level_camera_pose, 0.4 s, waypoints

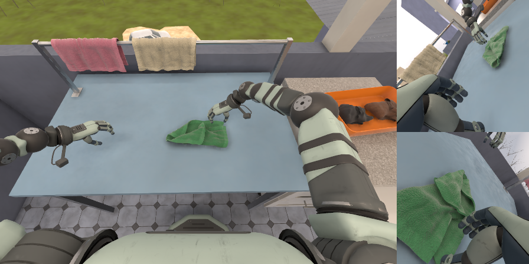R 95 631 466, 0 100 -1, -100 0 0, 48, tips 12 9 105, 18 69 106, 3 69 106, -10 71 102. L -356 547 324, 21 96 21, -69 30 -66, 46, tips 12 -10 105, 18 -69 105, 4 -68 105, -11 -69 102. Base. Head 0 57. Camera 1475, 0 84 54, 100 0 0
R524658366500600499400500500048t500500500i500500500m500500500r500500500 L411637331521596521431530434046t500500500i500500500m500500500r500500500 B500500500 E500500

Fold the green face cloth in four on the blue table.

R522665368500600499400500500048t501501500
